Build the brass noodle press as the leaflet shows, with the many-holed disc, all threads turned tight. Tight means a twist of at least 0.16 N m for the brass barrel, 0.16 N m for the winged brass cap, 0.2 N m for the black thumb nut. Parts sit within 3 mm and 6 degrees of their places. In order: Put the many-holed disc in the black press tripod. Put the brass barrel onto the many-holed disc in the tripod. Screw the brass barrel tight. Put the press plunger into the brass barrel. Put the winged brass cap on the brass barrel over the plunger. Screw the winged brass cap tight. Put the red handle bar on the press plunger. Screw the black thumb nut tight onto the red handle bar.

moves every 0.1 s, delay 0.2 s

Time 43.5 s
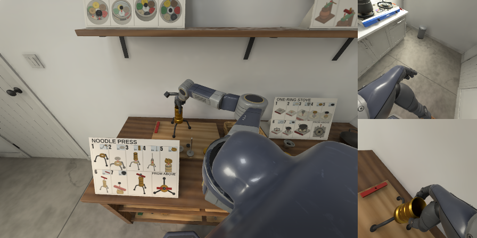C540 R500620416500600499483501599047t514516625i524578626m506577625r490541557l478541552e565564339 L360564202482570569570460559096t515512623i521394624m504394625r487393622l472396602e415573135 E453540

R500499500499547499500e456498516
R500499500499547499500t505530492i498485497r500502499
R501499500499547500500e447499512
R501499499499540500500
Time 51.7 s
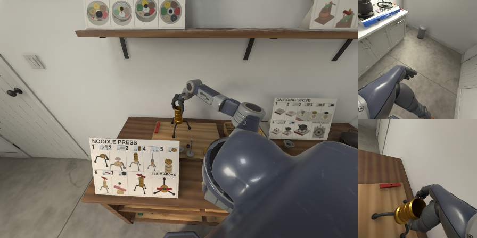C540 R500621416500600500429500570057t515511624i524582625m507582625r490541563l479540557e566573337 L360565202482570569570460559096t515512623i521394624m504394625r487393622l472396602e415574135 E453540

R500500499501470500500l501500501
R500499499500482500500r500499501
hold
R501499499501499500500l500499501
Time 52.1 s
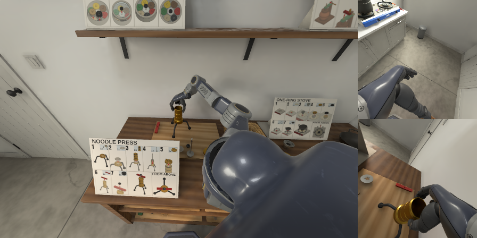C540 R499621416500600500404500528057t515511624i524582625m507582625r490541565l479540559e557577341 L360565202482570569570460559096t515512623i521394624m504394625r487393622l472396602e415574135 E453540

hold
R501499499500500500500
hold
hold
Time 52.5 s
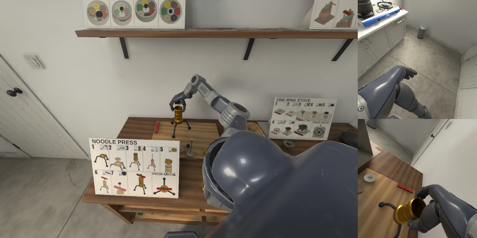C540 R499621416500600501403500526057t515511624i524582625m507582625r490540566l479539560e556576342 L360565202482570569570460559096t515512623i521394624m504394625r487393622l472396602e415574135 E453540

R501500500t500503500i500497500m500498500
Rt500511500i500490500m500489500
Rt500507500i500497500m500497500l500500499
R500499499500502500500t501516498i499495499m499495498r500501498l501500498
R500499499500510500500t502526495i498490498m499492497r500500497l501500497
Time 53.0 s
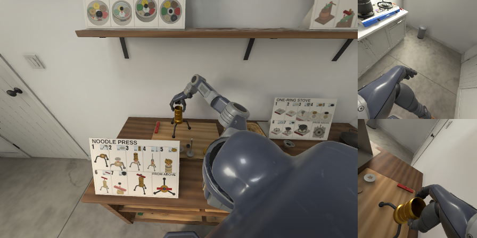C540 R500621416500600500403500526052t515513624i524579625m507579625r490540566l479539560e556576342 L360565202482570569570460559096t515512623i521394624m504394625r487393622l472396602e415574135 E453540

R500499499500520500500t502529494i498488498m499489497r500500497
R500499499500530500500t502530493i499485498m500487497r500500497l501500497
R500499499500537500500i499484498r500500497e522493490
R500499500500539500500r500500497l501501497
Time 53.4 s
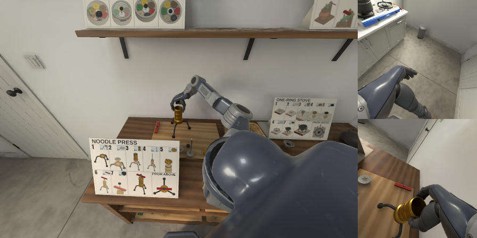C540 R500621416500600500409500540048t515515624i524578625m506577624r490540563l479539557e559577340 L360565202482570569570460559096t515512623i521394624m504394625r487393622l472396602e415574135 E453540

R500499499500539500500r500500497
R500499499500540501500t504531492i498486497l500500498e501490501
R499500500500541501500r500501497l500500498
R499500500500543500500
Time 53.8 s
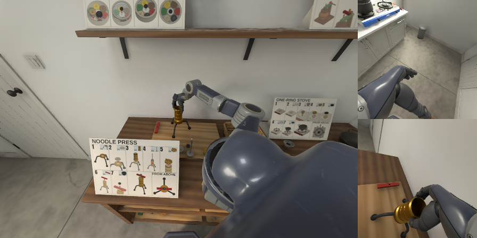C540 R500621416501600500445501583047t514515624i525577625m506577625r490540560l480540554e567573337 L360565202482570569570460559096t515512623i521394624m504394625r487393622l472396602e415574135 E453540

R499499500499545500500e474490515
R499499500499546500500t505530493r499501499l500501499
R500499500500547499500e462492516
R501499500500548499500
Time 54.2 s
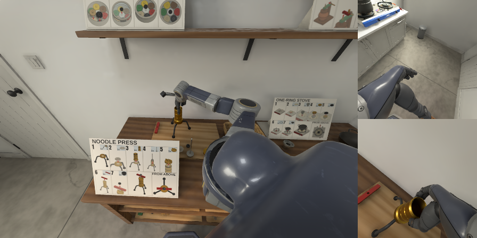C540 R500622416499600499505501600047t513515624i525577625m506577625r491541557l479539552e561570341 L360565202481570569570460559096t515512623i521394624m504394625r487393622l472396602e415574135 E453540

R501499501499548500500t506531492r500502499l500501499
R500500500499545500500e449500510
R500500499499537499500
R500500499499528499500
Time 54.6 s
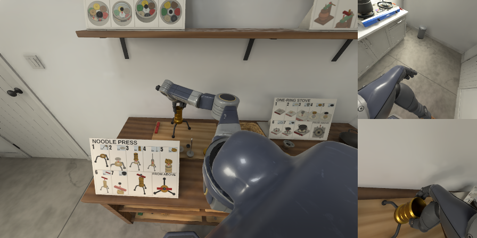C540 R500621417499600500569501572047t513515624i524577625m506577625r490542556l479541551e543568347 L360565202482570569570460559096t515512623i521394624m504394625r487393622l472396602e415574135 E453540

R500500499499515500500
hold
R501500499500501500500
Rt506530493i497484498
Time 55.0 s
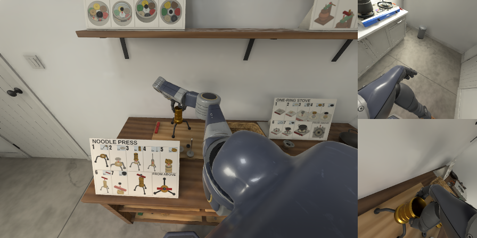C540 R500622417499600500592501539047t514516624i524578625m506577625r490543556l478541551e529568349 L361565202482570569570460559096t515512623i521394624m504394625r487393622l472396602e416574135 E453540

hold
Rt504521496i498489498m500491498
Rt501506499i500496499m500497499
R501500500499499501500t499499500i501501500m500501500
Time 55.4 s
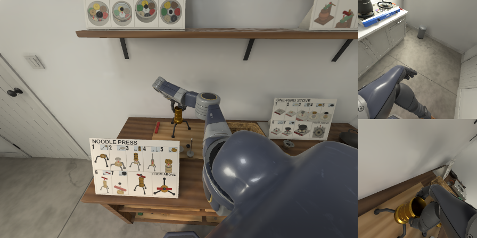C540 R500621417500600500592500538047t515516624i524578626m506577625r490543556l478541551e529568349 L360565202482570569570460559096t515512623i521394624m504394625r487393622l472396602e416574135 E453540

R501500499499494501500t500498500i501502500m500502500
R500500499499486500500t500497500i501503500m501503500
R501500499499471500500t500497500i500504500m500504500e534497496
R502500499500458500500t500497500i500502500m500503500
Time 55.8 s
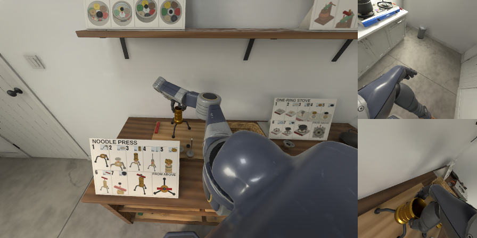C540 R500621417499600500591501542052t514513624i524579625m505579625r490543556l478541551e531568349 L360565202482570569570460559096t515512623i521394624m504394625r487393622l472396602e416574135 E453540

R503500498500453500500t500497500m500501500r500499501l500499501
R502500498499452501500m500499500e547503486
R500499499500451501500t501500500r500499504
R500499499500452501500t501501500r500499504l501499505e536505484
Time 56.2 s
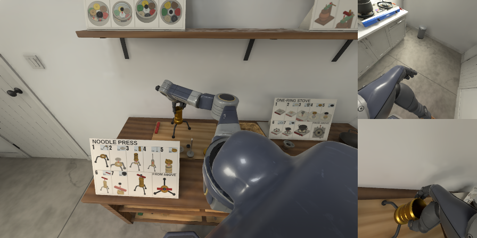C540 R500622417500600500562500578058t514510624i524582625m506583625r490543556l478541551e548569346 L361565202482570569570460559096t515512623i521394624m504394625r487393622l472396602e416574135 E453540

R500499499500455501500t501502500i499500500m501500500r500499503l501499504
R501499500500457501500r500499506e519505489
R502499500500459501500l500500502
R502499500501461501500r500499505
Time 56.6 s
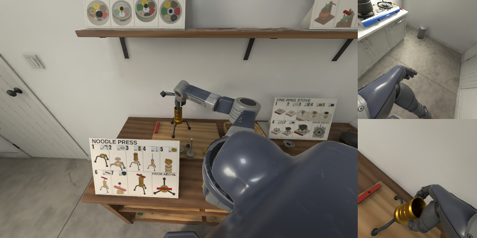C540 R499621416500600499486501599057t515510624i524582625m506582625r490541560l479539555e564570339 L360565202482570569570460559096t515512623i521394624m504394625r487393622l472396602e415574135 E453540

R501500500501461501500r500500502l500500502e496514501
R501500500500460500500
R500499499500460500500l500500502
R500499499500465501500
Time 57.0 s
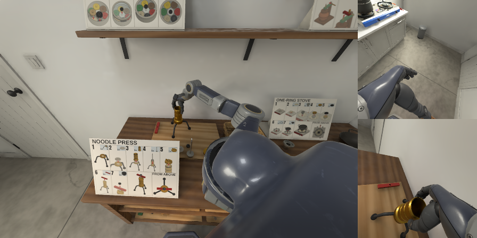C540 R500622416500600500432500574056t515511624i524582625m507582625r490540566l478539557e566575337 L360565202482570569570460559096t515512623i521394624m504394625r487393622l472396602e415574135 E453540

R501500499501471500500
R501500499501482500500l501500501
hold
hold
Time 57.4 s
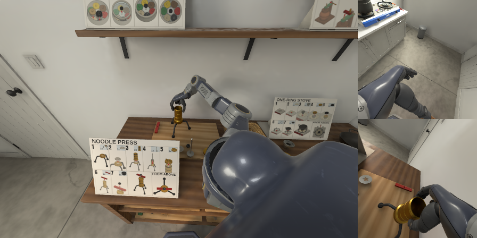C540 R500621416500600500404500529056t515511624i524582625m507582625r490540566l478539559e556577342 L360564202482570569570460559096t515512623i521394624m504394625r487393622l472396602e415574135 E453540

hold
R501499499
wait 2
R499499499t500508500i500493500m500493500
R499499498t500503500i500499500m500499500
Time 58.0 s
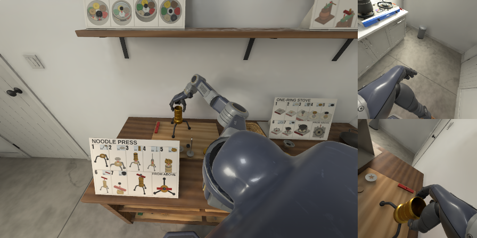C540 R500621416500600500403500524056t515511624i524582625m507582625r490540566l479539559e555576343 L360564202482570569570460559096t515512623i521394624m504394625r487393622l472396602e415574135 E453540

R499499498t501512499i500495499m500495499r500500498l500500499
R500499498500502500500t502522496i499492499m499492498r500500497l500500497
R499499499500510500500t503529494i499487498m499488497e509498497
R499499499500519500500m499488497r500500497
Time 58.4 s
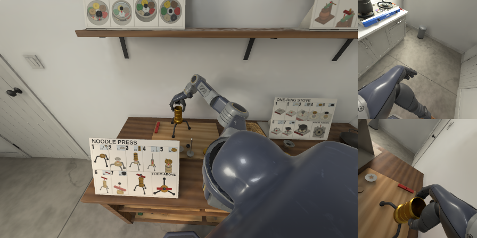C540 R499621416500600500403500524051t515513624i524579625m507579625r490540566l479539559e555576342 L360564202482570569570460559096t515512623i521394624m504394625r487393622l472396602e415574135 E453540

R500499499500529500500t503530493i499485498m500486497r500500497l501501498
R500499499500537500500l501501498
R499499499500540500500r500500497l501501498e518487492
R499499499500540500500l500500498
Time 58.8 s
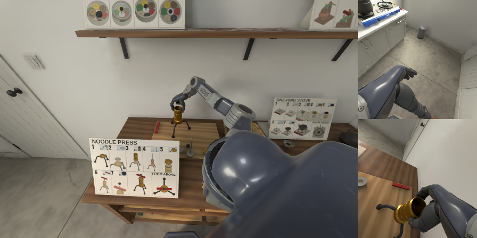C540 R499622416501600500413501550048t515515624i524578625m506578625r490540562l479540556e562577339 L360565202482570569570460559096t515512623i521394624m504394625r487393622l472396602e415574135 E453540

R500499499500539500500i498487498r500500497l500500498
R499499499500540500500
R499499499500541500500r499501498l500501498
R499499499500543500500
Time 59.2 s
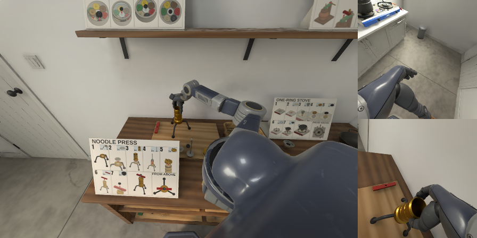C540 R499622416500600499456501590048t513515624i524577625m506578625r491540559l479540553e567571337 L360565202481570569570460559096t515512623i521394624m504394625r487393622l472396602e415574135 E453540

R500499500499546500500
R500499500499548499500t506530493r500501499l500501499e460495517
R499499500499548499500
R499499500500547499500e452498513
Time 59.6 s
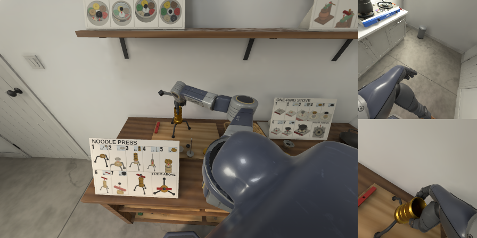C540 R499622416499600499519501598048t513515624i524577625m506578625r490541557l479541552e558567342 L360565202481570569570460559096t515512623i521394624m504394625r487393622l472396602e415574135 E453540

R500499500499546499500r500502499
R500499500499539500500
R500499499499529500500
R501499499500516500500
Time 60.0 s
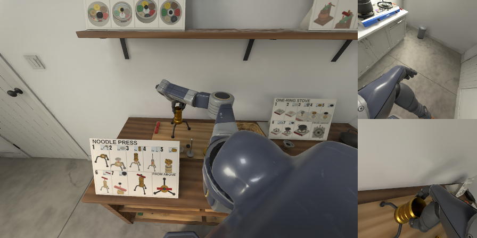C540 R499622416499600500578501562048t514515624i524577625m506578625r490542556l478542551e539567348 L360565202482570569570460559096t515512623i521394624m504394625r487393622l472396602e416574135 E453540

hold
hold
R501499500499500500500t504523495i499489498m500489497
R501499500499499500500t501508499i500496499m500496499
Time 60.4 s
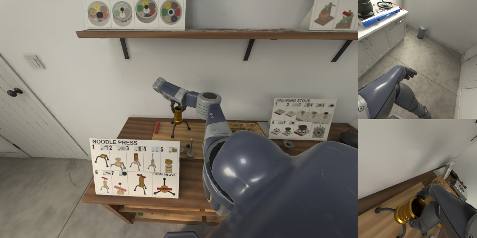C540 R499622416499600500592501539048t514515624i524577625m506578625r490543556l478542551e530568349 L361565202482570569570460559096t515512623i521394624m504394625r487393622l472396602e416574135 E453540

R501499500499494500500t500499500i500501500m500501500
R501499500500487500500t500498500i500502500m500502500e514496500
R501499500500472500500t500498500i500504500m500503500
R502499500500459500500t500497500i500504500m500504500
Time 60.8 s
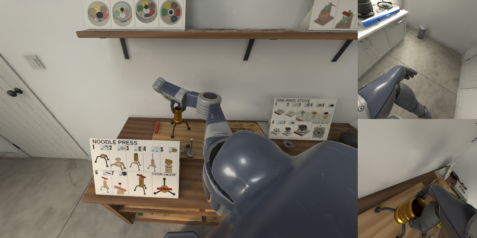C540 R499622416499600499590501543050t514513624i524578625m506578625r490543556l478542551e531568349 L361565202482570569570460559096t515512623i521394624m504394625r487393622l472396602e416574135 E453540

R503499499500453500500e549498490
R502499498500451500500t500498500i500501500m500501500
R501499499500451501500
R501499499500452501500r500499502l500499501e535506485
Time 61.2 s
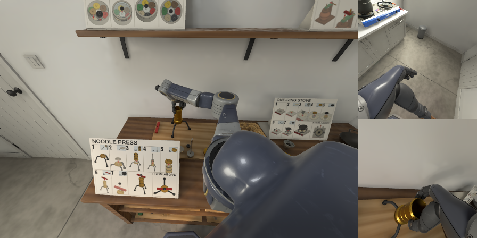C540 R499621416500600499555501583058t514510624i524582625m506582625r490543556l478542551e548566346 L361564202482570569570460559096t515512623i521394624m504394625r487393622l472396602e416574135 E453540

R501500499500455500500t501501500r500498506l501498505
R501499500500458500500t501502500r500498504l500498504e519505489
R501500500500460501500r500499507l501498506
R501499500501460501500r500499505e505513496
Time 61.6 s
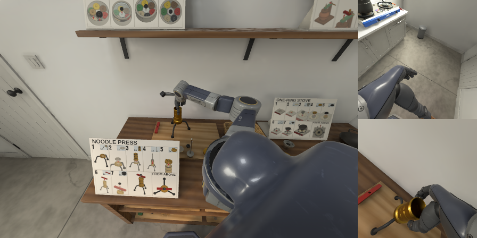C540 R499622416501600499487501599058t514509624i524582625m506582625r490542558l478541552e564569340 L360565202482570569570460559096t515512623i521394624m504394625r487393622l472396602e415574135 E453540

R502499500500461501500r500499505l501499504
R502499500500461501500r500500502
R500500500500460501500r500500501l500500501
R500500499501463500500
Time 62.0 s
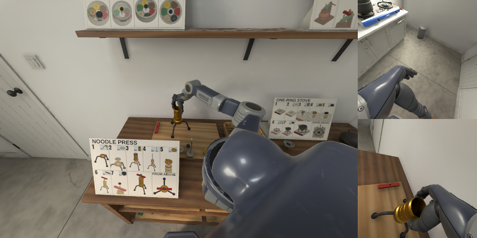C540 R499622416501600499433501574057t515511624i524582625m506582625r490540565l479539558e566573338 L360565202482570569570460559096t515512623i521394624m504394625r487393622l472396602e415574135 E453540

R500499499501469500500
R501499499500480500500
R501499499500492500500
hold
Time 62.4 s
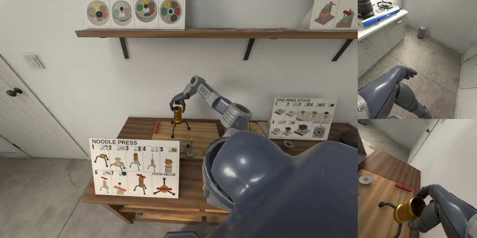C540 R499622416500600500404500529056t515511624i524582625m506582625r490540566l479539559e556577342 L360565202482570569570460559096t515512623i521394624m504394625r487393622l472396602e415574135 E453540

hold
hold
hold
hold
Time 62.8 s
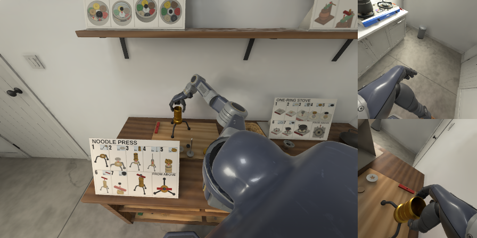C540 R499622416500600499403500523056t515511624i524582625m506582625r490540566l479539559e554576343 L360565202482570569570460559096t515512623i521394624m504394625r487393622l472396602e415574135 E453540

R499499498t500506500i500494500m500494500
R498499498501500500500t500501500i500499500m500499500e502497500
R499500498t500509500i500496500m500496500r500500499l500501499
R500499498500502500500t501519497i499493499m500494498r500500497l500501498
R500499499500510500500t502529494i499487498m500488497l501500497
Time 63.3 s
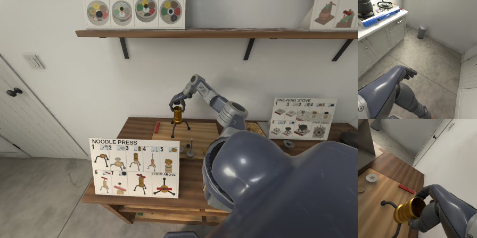C540 R499622416500600500403500523052t515513624i524579625m506579625r490540566l479539559e555576343 L360565202482570569570460559096t515512623i521394624m504394625r487393622l472396602e415574135 E453540

R499499499500519500500t503528494i499487498m500488497r500500497l501500497
R500499499500529500500t503529493i499484498m500486497r500500497
R500499499500537500500r500500497l500500498e523494489
R499499499500540500500t504530493i498485498r500500497l500500498
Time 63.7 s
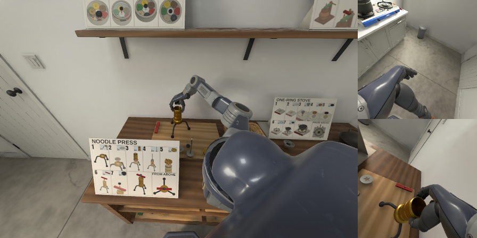C540 R499621416501600500405501533048t514516624i524578625m506578625r490540563l479539557e559576341 L360565202482570569570460559096t515512623i521394624m504394625r487393622l472396602e415574135 E453540

R499500499500540500500r500500497l500501498
R499500499500540500500e500499500
R499500499500542500500r500501498l500501498e492505504
R499500499500545500500
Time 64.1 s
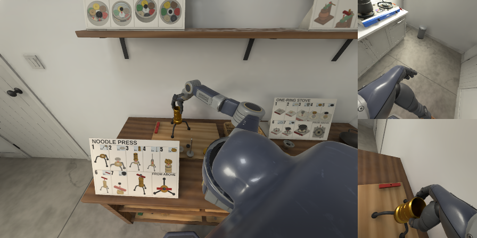C540 R499622416501600500442501582047t514515625i524577625m506577625r490540559l479540554e566572338 L360565202482570569570460559096t515512623i521394624m504394625r487393622l472396602e415574135 E453540

R499500499499546500500
R499500500499547500500t505530493r499501499l500501499
R500500500500548499500e461494516
R500500500500548499500
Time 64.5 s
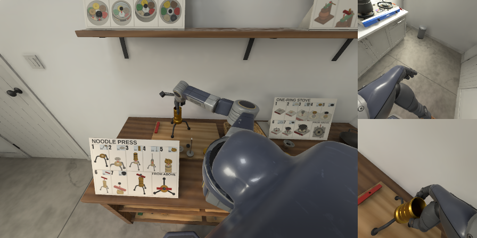C540 R498621416500600499504501600047t513515624i524578625m506577625r491541557l479541552e560572341 L360564202482570569570460559096t515512623i521394624m504394625r487393622l472396602e415574135 E453540

R499500500499547500500t506530492r500501499e450494514
R499500500499545500500
R500499500499537499500e455494506
R500500499499527499500
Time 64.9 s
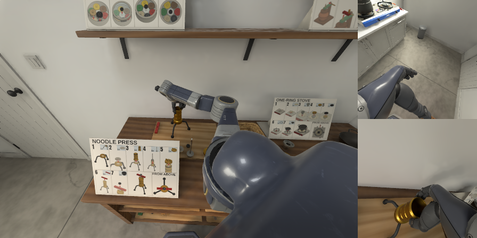C540 R499622416499600500568501573047t513515624i524577625m506577625r490542557l478542551e543570347 L360565202482570569570460559096t515512623i521394624m504394625r487393622l472396602e415574135 E453540

R501500499499514500500
R501500499
hold
hold
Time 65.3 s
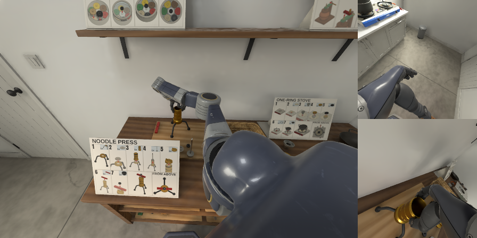C540 R499621416499600500591501541047t514516624i524578626m506578625r490542556l478542551e530568349 L361565202482570569570460559096t515512623i521394624m504394625r487393622l472396602e416574135 E453540

Rt504520497i499490499m500491498
R501500500499499500500t501505500i500498500m500498500
R501500500499495500500t500499500i500501500m500501500
R501500499500487500500t500498500i500502500m500503500
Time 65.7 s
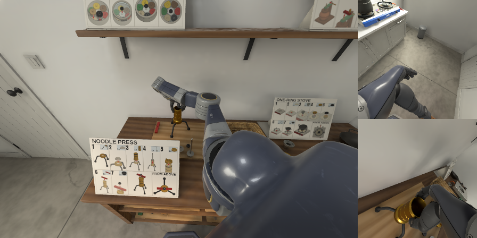C540 R499621416499600499591501540048t514515624i524578626m506578625r490542556l478542551e529568349 L361564202482570569570460559096t515512623i521394624m504394625r487393622l472396602e415574135 E453540

R502500500500472501500t500498500i500504500m500504500
R503500499499459501500t500497500i500505500m500504500e547500493
R503500498499453500500i500502500m500502500
R502500498500451500500t500499499e546501487
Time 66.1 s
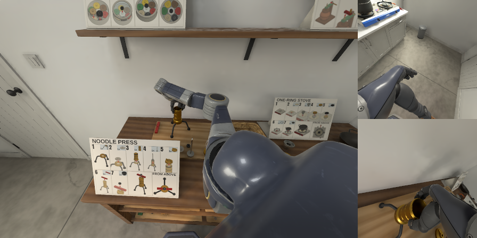C540 R499622416499600499575501567055t514511624i524581626m506581625r490542556l478542551e537569348 L361565202482570569570460559096t515512623i521394624m504394625r487393622l472396602e416574135 E453540

R501500499500451500500m500499500
R501499499500452500500r500500503l500499501
R500499499500454501500t501501501r500499504l500498505e529507485
R501499500500456501500r500497504l500499504e521503488
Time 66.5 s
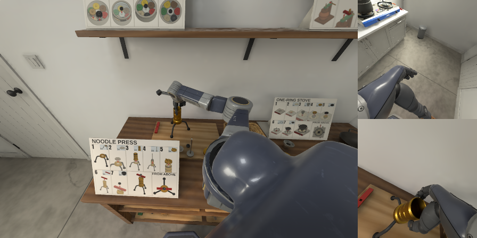C540 R498622416501600499511501599058t514510624i524582626m506582625r490542556l478542551e557570343 L360564202482570569570460559096t515512623i521394624m504394625r487393622l472396602e415574135 E453540

R502499500500458501500t501502501r500499505l500499503
R501499500500460501500l500500502
R501499500500461501500r500500504
R501499500500460500500m500501500r500500502l501500502e488510504
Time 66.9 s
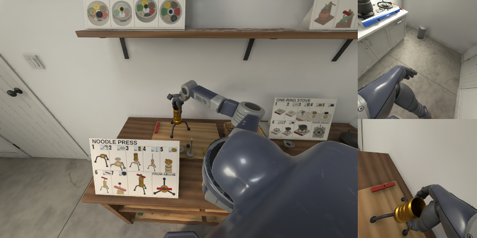C540 R498622416501600499448501586056t515511625i524582626m506582625r490540562l478540556e566573338 L360565202482570569570460559096t515512623i521394624m504394625r487393622l472396602e415574135 E453540

R501500499501460500500r500500502
R500499499501464501500r500500502l500500502
R500500499500470500500l500500502
R501499499500481500500
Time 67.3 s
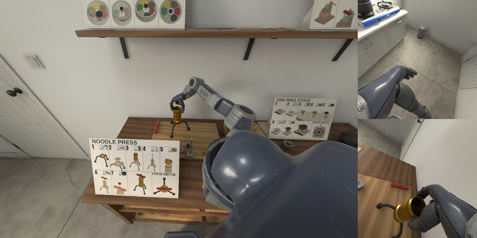C540 R499622416501600500410501543056t515511625i524582626m506582625r490540565l479540558e561577339 L360565202482570569570460559096t515512623i521394624m504394625r487393622l472396602e415574135 E453540

hold
Rl501499500
hold
hold
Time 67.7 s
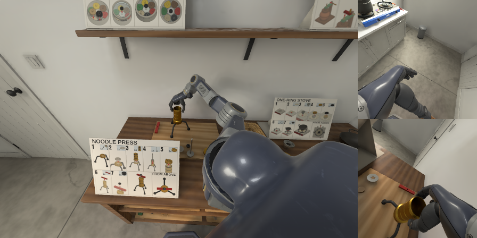C540 R499622416500600500402500521056t515511625i524582626m506582625r490540566l478540559e554577343 L361565202482570569570460559096t515512623i521394624m504394625r487393622l472396602e415574135 E453540

hold
hold
R499500499t500506500i500494500m500493500
R498500498t500501500i500500499m500499500
Rt500508499i500496499m500496499r500500499l500500499
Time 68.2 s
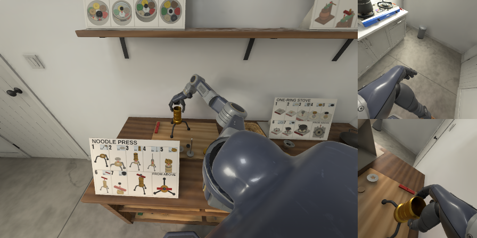C540 R499622416500600500402500521056t515511625i524582626m506582625r490540566l479539559e554577343 L360565202482570569570460559096t515512623i521394624m504394625r487393622l472396602e415574135 E453540

R500499499500502500500t501518497i499493499m500494498r500500497l500500498
R500499499500510500500t502529494i499487499m500488497l501500497e511499495
R499499499501519500500i499487499r500500497
R500499499500529500500t503529493i499485498m500486497r500500497l501501497
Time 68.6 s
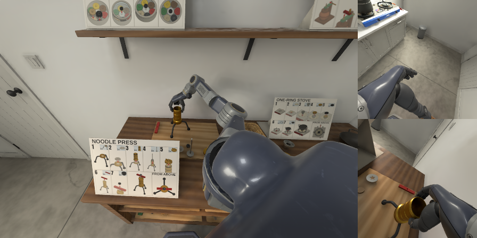C540 R498622416501600500403501524049t515515624i524579625m506578625r490540565l479539558e554577343 L360565202482570569570460559096t515512623i521394624m504394625r487393622l472396602e415574135 E453540

R500499499500537500500t503530493r500500497
R500499499500540500500r500500497l500500498e519489492
R499499499500540501500t504530493r500500497l500500498
R499499499500540501500e502488501
